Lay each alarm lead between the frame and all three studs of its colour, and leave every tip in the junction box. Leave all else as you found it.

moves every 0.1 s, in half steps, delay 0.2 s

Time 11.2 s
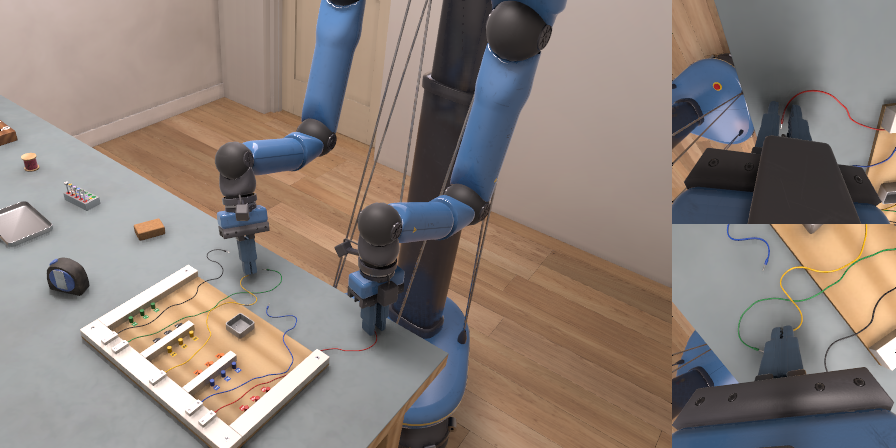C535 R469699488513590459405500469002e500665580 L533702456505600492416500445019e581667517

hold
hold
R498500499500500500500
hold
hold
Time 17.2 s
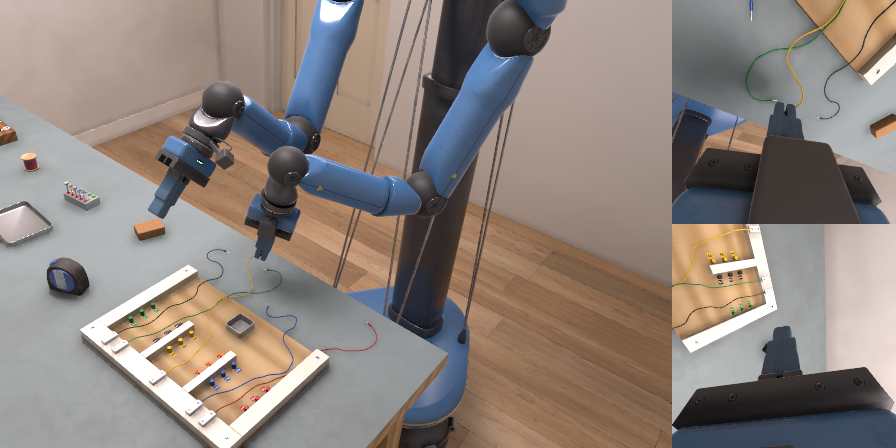C535 R432649466455568442458427446000e489654558 L475690493475596511407473526002e558661514

L517496510487584538500
L518496513483582542500
L519496514481580546500
L520496513477578548500
R501502498 L520498513475574551500
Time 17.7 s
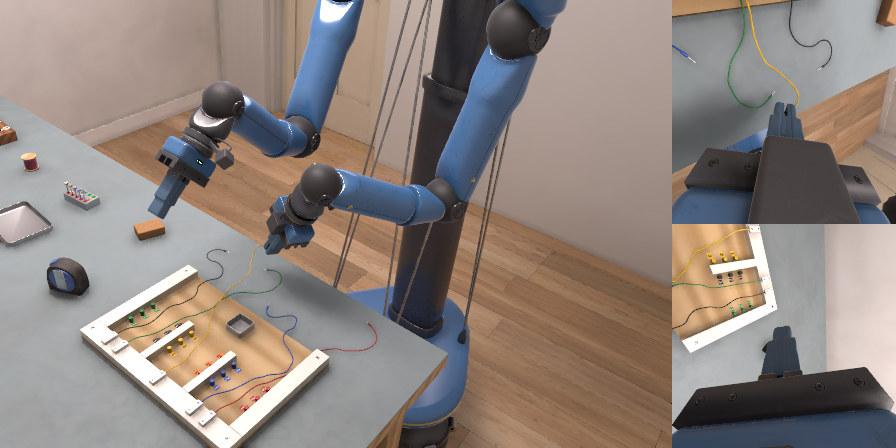C535 R432649466455568442458427446000e489654559 L480688496457586528468456584002e570665516

R505506494 L522498514472572551500
R514518481 L522498514469568555500
R522532467 L521496516471562553500
R534548448 L520496517477546538500
R543560432 L514496518485528524500
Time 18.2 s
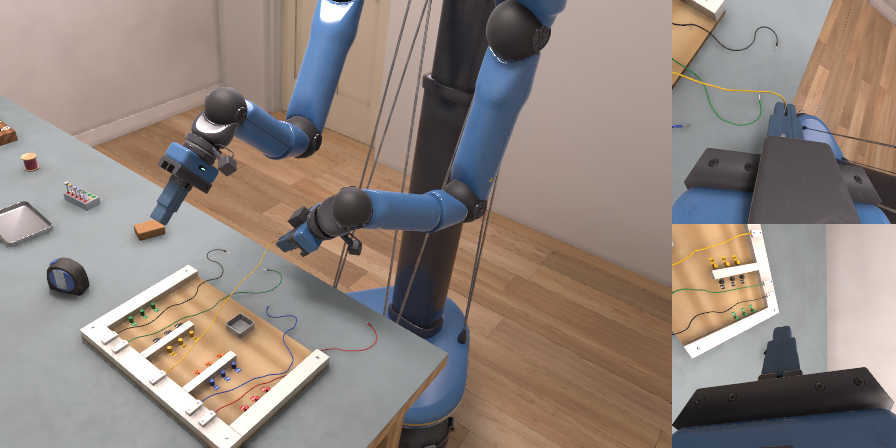C535 R434652463455568442458427446000e490655558 L486688500442569543546484587002e581667520

R549568424 L511498518494514511500
R550570423 L510498517
R551572421 L508500513
R551570421 L505500506500500500500
R552570424
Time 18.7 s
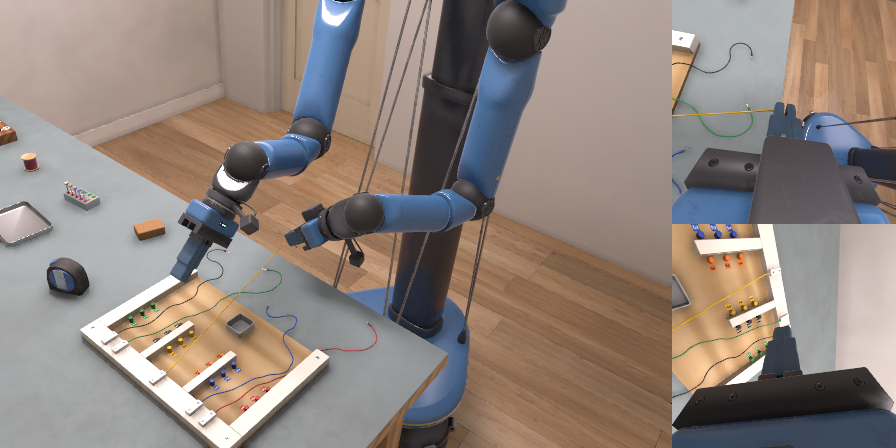C535 R445670444455568443458427446000e495652552 L489687504440564548563500578002e586668523

R547564430
R534544451
R519522474
R507508490
hold
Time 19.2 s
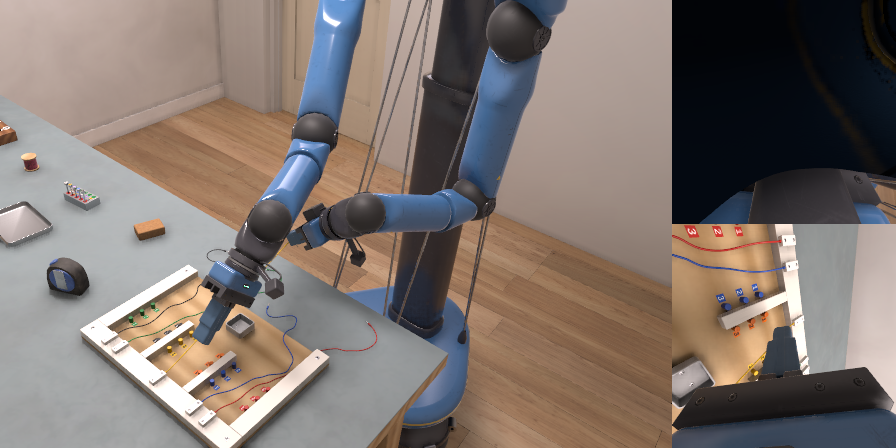C535 R457686427455568443458427446000e499643539 L490687504440564548563500578002e586668524

hold
hold
R499508502
R494518505
R488528509 L499500502
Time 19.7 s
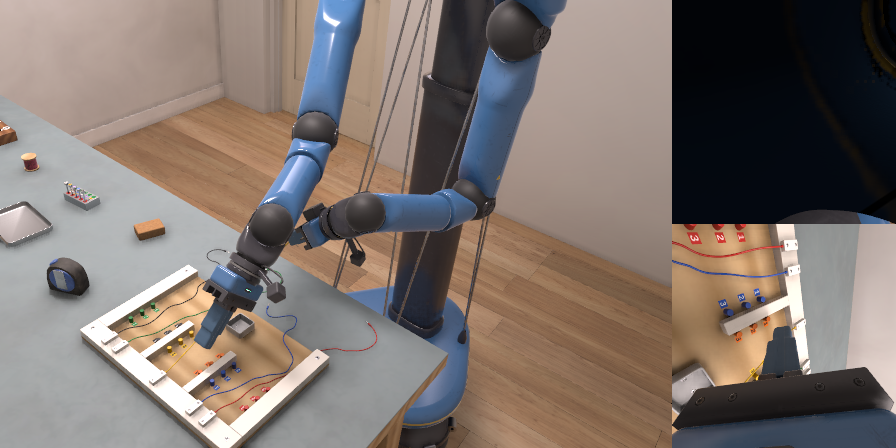C535 R457687426455568442458427446000e499642538 L489687504440564548563500578002e586668524

R484532511
R482524514 L500500500
R479512514 L502500497
R476504512 L503502492
R471502509 L503502490
